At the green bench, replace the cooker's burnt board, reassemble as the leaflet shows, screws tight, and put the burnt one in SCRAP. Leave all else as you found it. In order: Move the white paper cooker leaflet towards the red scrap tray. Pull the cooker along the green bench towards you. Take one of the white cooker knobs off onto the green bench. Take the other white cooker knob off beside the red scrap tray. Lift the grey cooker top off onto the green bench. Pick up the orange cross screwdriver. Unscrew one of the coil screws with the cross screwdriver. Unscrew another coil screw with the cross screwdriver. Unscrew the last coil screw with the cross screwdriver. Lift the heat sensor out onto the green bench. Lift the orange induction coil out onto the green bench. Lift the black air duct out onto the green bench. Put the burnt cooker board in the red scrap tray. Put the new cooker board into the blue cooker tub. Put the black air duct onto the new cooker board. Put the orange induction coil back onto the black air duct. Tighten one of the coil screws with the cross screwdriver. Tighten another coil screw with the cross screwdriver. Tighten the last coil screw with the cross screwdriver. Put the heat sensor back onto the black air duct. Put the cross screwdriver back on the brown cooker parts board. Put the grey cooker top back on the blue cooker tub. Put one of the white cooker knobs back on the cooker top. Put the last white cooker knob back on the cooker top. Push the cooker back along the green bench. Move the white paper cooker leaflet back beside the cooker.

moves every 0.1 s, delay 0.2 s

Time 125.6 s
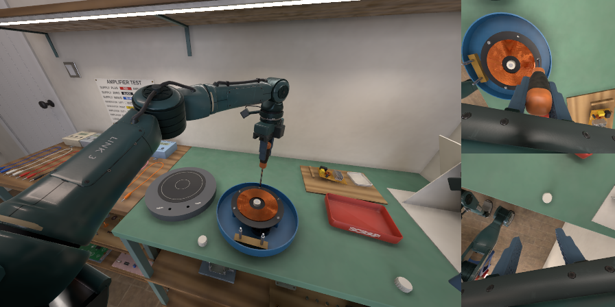C531 R601580280500600500594500534056e632539213 L528572364500600501545499589029e466522323

L500494499499521500500e501496498
L499496498499546500500
L499499499500557500500
L498500500500560500500
L499500500500560500500e498502501
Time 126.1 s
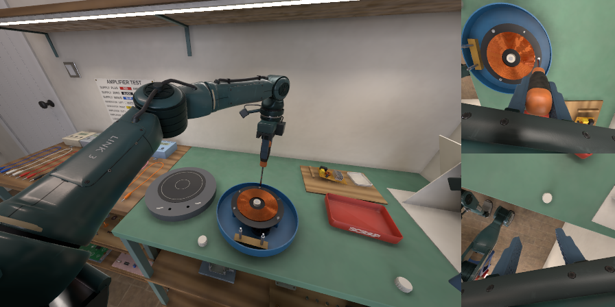C531 R601580280500600500594500534056e632539213 L528570364500600500554500584029e466521323

L499499500499560500500
L499499500499560500500
L498500500499560500500e498503501
L498500501500560500500
L499499501500561500500
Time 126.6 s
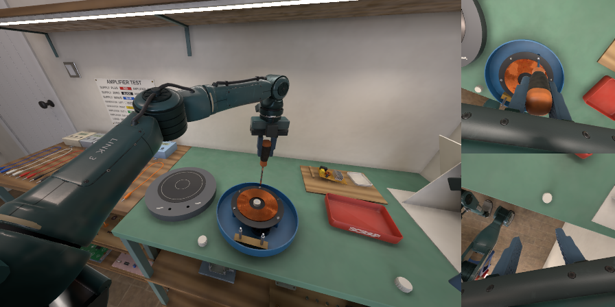C531 R601580280500600500594500534056e632539213 L527570364500600500598500481029e464523324

L499500501499560500500e500503501
L499500502499560500500
L500500501500560500500
L501500501500561500500e502502500
L501500501500560500500
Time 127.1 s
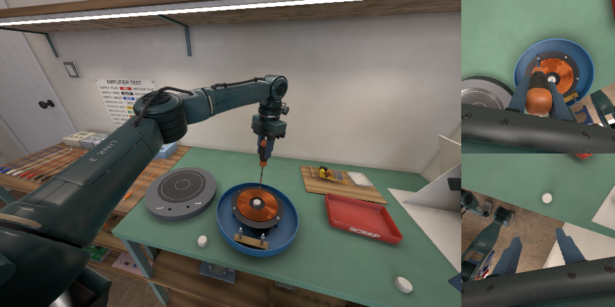C531 R601581280500600500594500534056e632539213 L527570364500600500528500404029e464526324

L501499501500560500500
L500500501499560500500e501502500
L501500501499560500500
L502500501500561500500
L502500500500561500500
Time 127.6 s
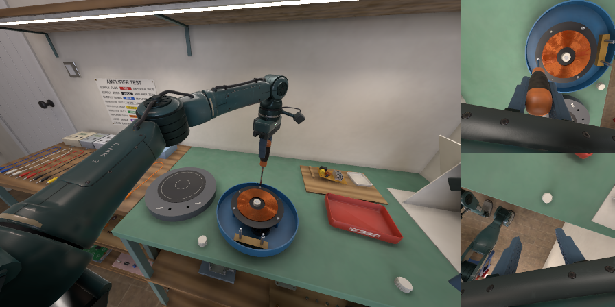C531 R601580280500600500594500534056e632539213 L527570365500600500428500431029e465527324

L501501500500560500500e500501500
L501502500499556500500
L501500500500536500500
L501500500500514500500
hold
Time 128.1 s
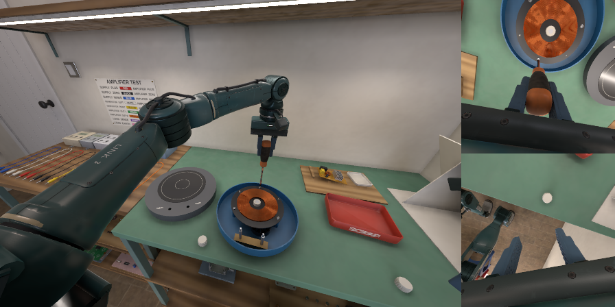C531 R601580280500600500594500534056e632539213 L528570365500600500404500527029e466528325

L500500500
hold
L500503500
L499506500500496500500
L499505500500476500500
